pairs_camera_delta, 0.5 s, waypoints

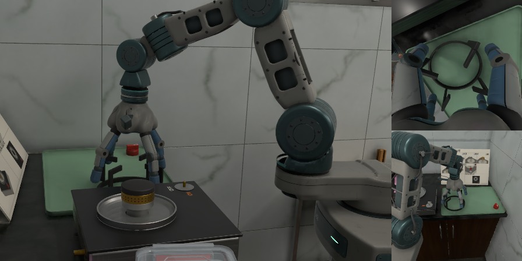R -150 88 1171, -9 96 25, -67 -24 70, 160, tips 0 -91 157, 91 0 158, 0 90 157, -90 0 158. Base. Camera 453, 5 -97 -26

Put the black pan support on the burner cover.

position x=-3 y=+37 z=+12 rotation rx=+0.0 ry=+0.6 rz=-2.1 thumb thumb_x=+0 thumb_y=+0 thumb_z=+0 index index_x=+0 index_y=+0 index_z=+0 middle middle_x=+0 middle_y=+0 middle_z=+0 ring ring_x=-1 ring_y=+0 ring_z=+0 | base forward=+0 left=+0 turn_left=+0.0
